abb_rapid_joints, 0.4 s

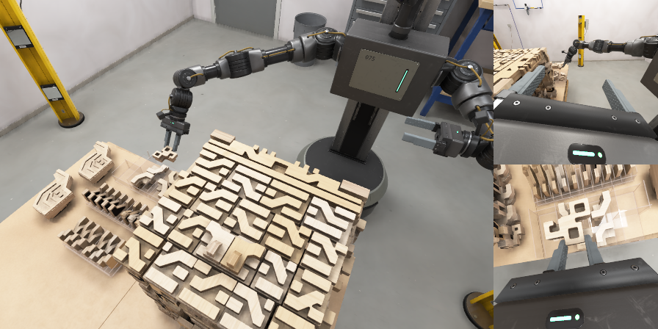R joints 72 52 -47 28 -62 -10 -129, 675 -669 192, 57 0 -82, 1 -100 0, 33. L joints 66 37 -23 102 -64 31 -118, 528 120 530, -1 -100 -7, -97 2 -25, 110. Torso joints 467. Camera 1257 -6 1047, -58 -30 -76, -48 88 2
T_ROB_R: MoveAbsJ [72.0,51.9,-47.4,27.6,-62.1,-10.3,-129.1], vmax, fine, tool0;
T_ROB_R: g_MoveTo 33.1;
T_ROB_L: MoveAbsJ [65.7,36.9,-23.3,101.7,-64.3,31.0,-118.4], vmax, fine, tool0;
T_ROB_L: g_MoveTo 110.0;
Set_torso [467.3];

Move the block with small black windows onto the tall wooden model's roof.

T_ROB_R: MoveAbsJ [72.3,51.9,-48.7,27.5,-61.8,-9.3,-128.7], vmax, fine, tool0;
T_ROB_R: g_MoveTo 0.0;
T_ROB_L: MoveAbsJ [65.6,37.1,-23.6,101.8,-63.8,31.0,-118.4], vmax, fine, tool0;
Set_torso [499.8];
